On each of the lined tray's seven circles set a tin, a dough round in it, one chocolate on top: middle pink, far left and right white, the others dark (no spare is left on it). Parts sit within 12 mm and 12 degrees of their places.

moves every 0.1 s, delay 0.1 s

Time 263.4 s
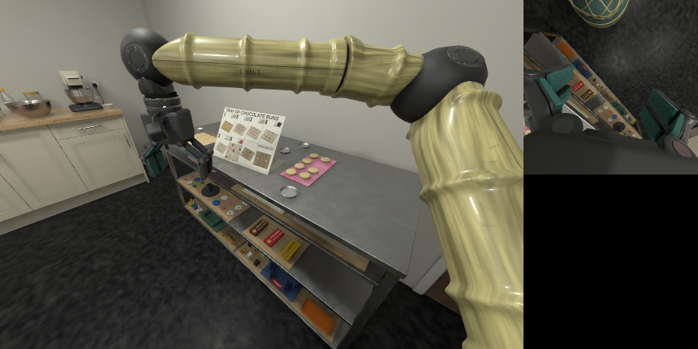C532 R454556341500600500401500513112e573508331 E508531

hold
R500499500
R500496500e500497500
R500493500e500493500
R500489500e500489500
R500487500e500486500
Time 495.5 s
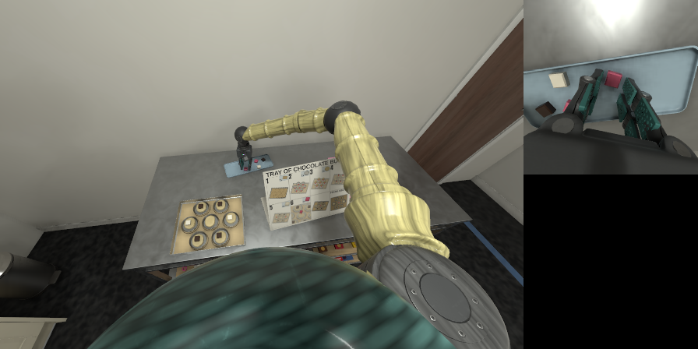C550 R478699433500600499401501510035e571585382 E480550

hold
R500500500501500500483
hold
hold
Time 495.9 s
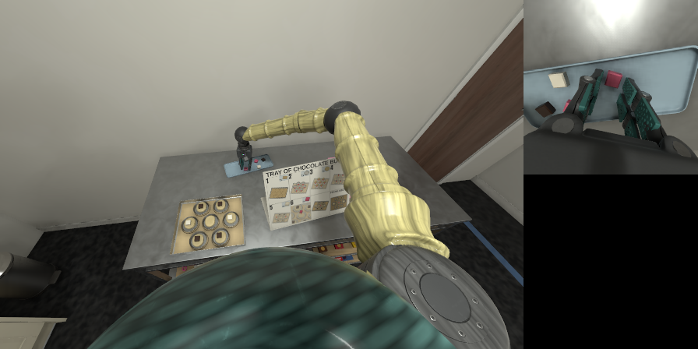C550 R478699433500600500401500511032e571585382 E480550

hold
hold
R500490499
R499476498500500501500e508491500
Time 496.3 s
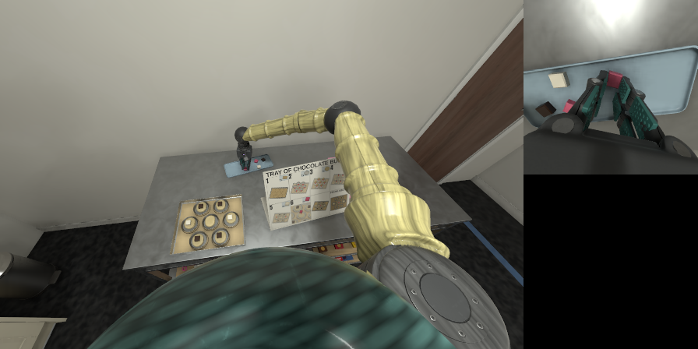C550 R478699433500600500401500510020e571585382 E480550

R496460492
R492450481499498500500
R485458465500497499500
R477474449500496499500
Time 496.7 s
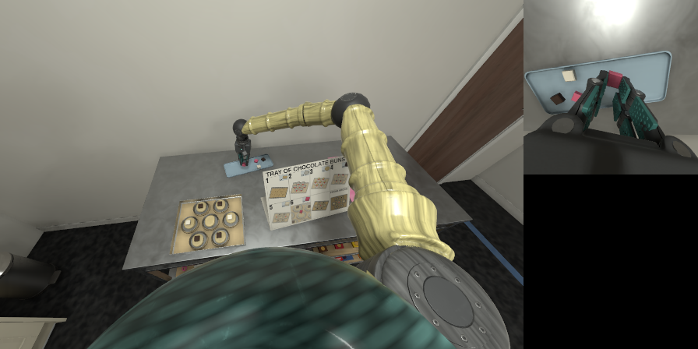C550 R476684430499600500400499509020e575576382 E480550

R473489439499495500500
R472496438499495500500
R472501437499495500500e484498502
R471501437499494500500e479502503
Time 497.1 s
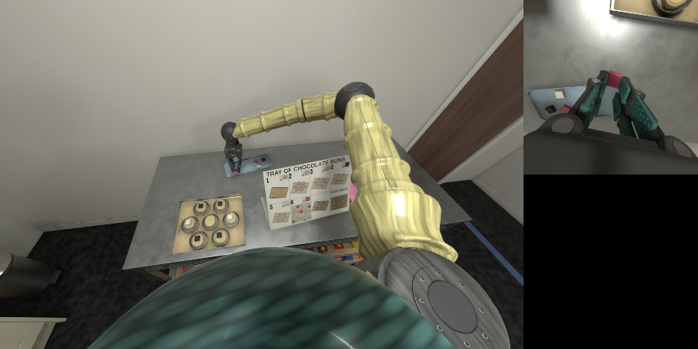C550 R466676406499600501400499503020e574569382 E480550

R472500437499494499500e476501503
R472499438500495500500e471498503
R473503437500495500500e470503503
R472501438499495500500
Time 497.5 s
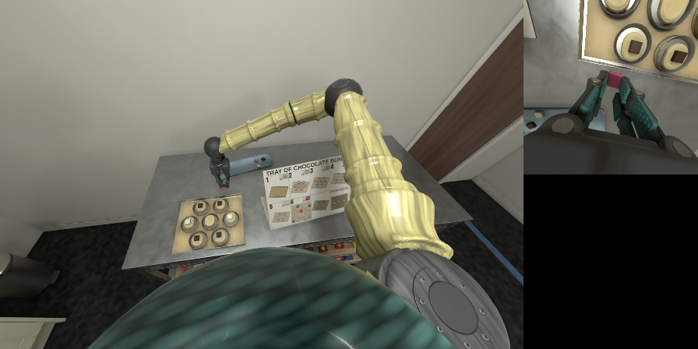C550 R454676379500600501400500495020e564568384 E480550

R473507440499495500500
R475513443500496500500
R481518457500497500500
R488521473
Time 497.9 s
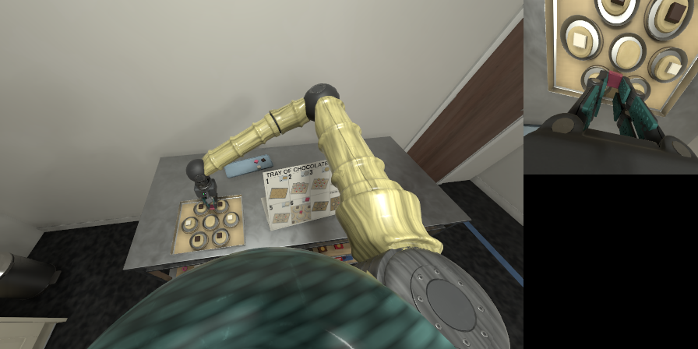C550 R443681353500600501401500488020e547572384 E480550

R495515488
hold
R500500500
hold
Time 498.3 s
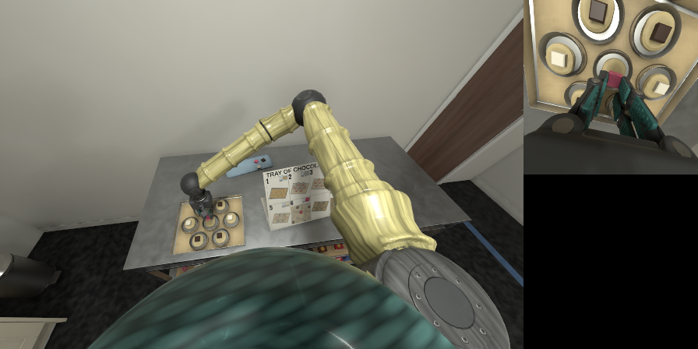C550 R439687346500600501401500487020e540576383 E480550

hold
R500507500499499500500
R501515501
R501517501
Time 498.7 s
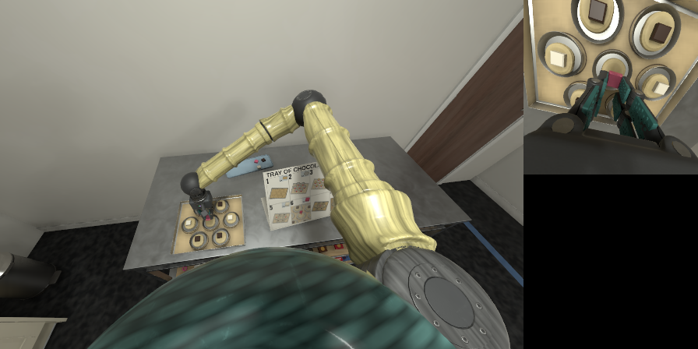C550 R439688346500600500401500486020e541577384 E480550

R501513500
R500507499
hold
R500500500
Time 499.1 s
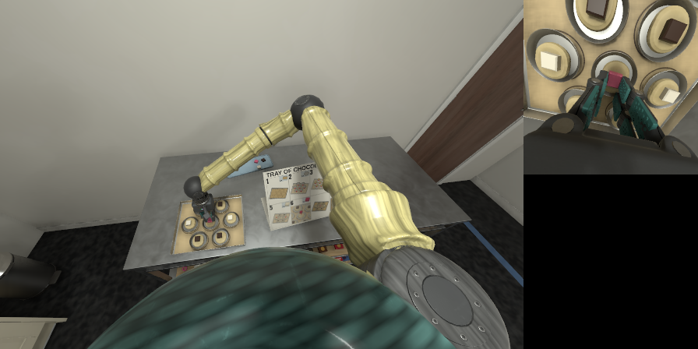C550 R440694346500600500401500486020e540580383 E480550

hold
R500500500500500500540
R499500500500500500540
R499500500500500500540
R500500499500500500540
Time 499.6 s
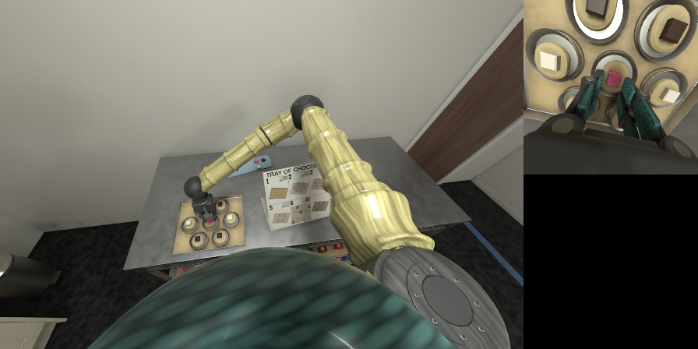C550 R440694346500600500401500486044e540580383 E480550

R500499499500500500540
R500499500500500500534
hold
hold
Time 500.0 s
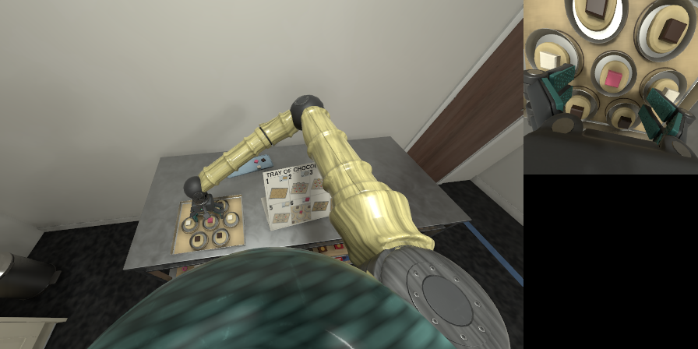C550 R440694346500600500401500486112e540580383 E480550

hold
R500489499
R500476499
R501458496e508476502
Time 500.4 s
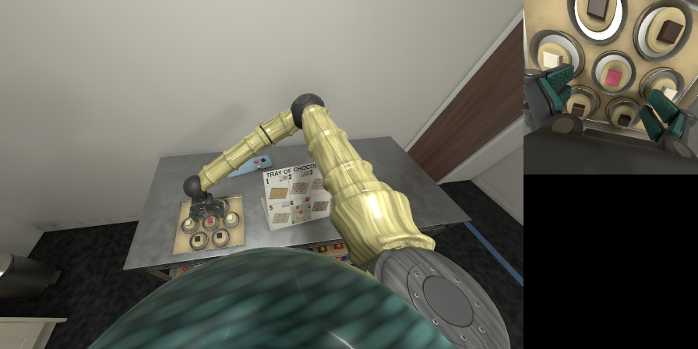C550 R440690346500600500401500486112e540579383 E480550

R502444492e509467500
R503437486e509463499
R503439480e507464498
R502449480e505470498
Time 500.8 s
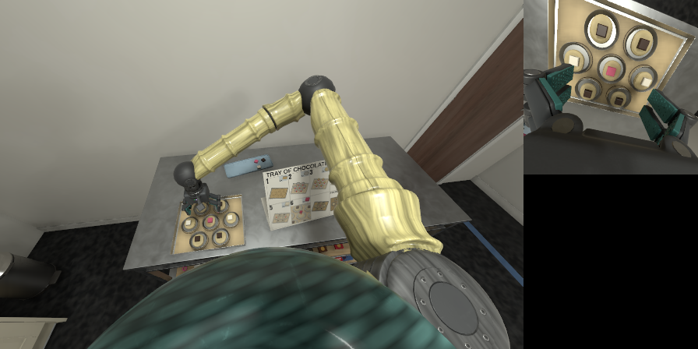C550 R441666342499600500401499486112e544566384 E480550

R502464485
R501481491
R500493497
hold
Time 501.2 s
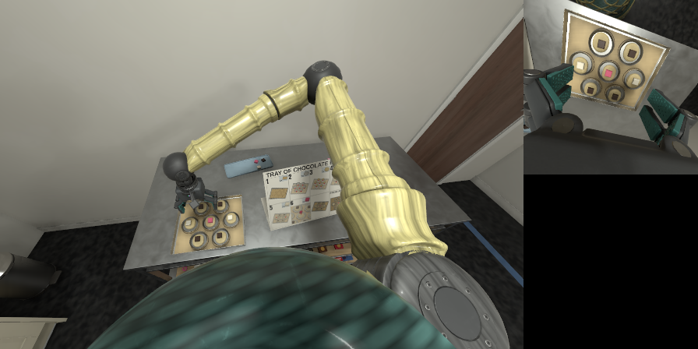C550 R441653336500600500401500486112e545556383 E480550

hold
hold
hold
hold
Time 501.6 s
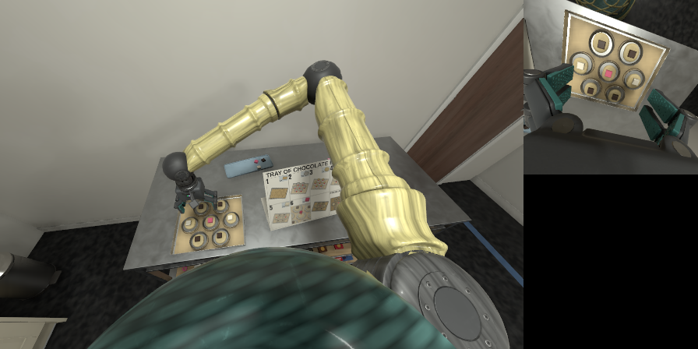C550 R441653336500600500401500486112e545556383 E480550

hold
hold
hold
hold
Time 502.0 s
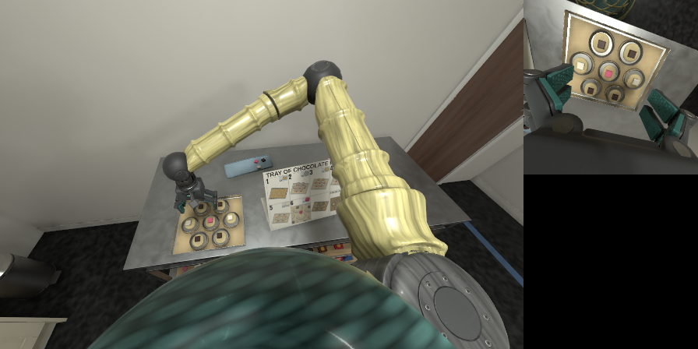C550 R441653336500600500401500486112e545556383 E480550

done
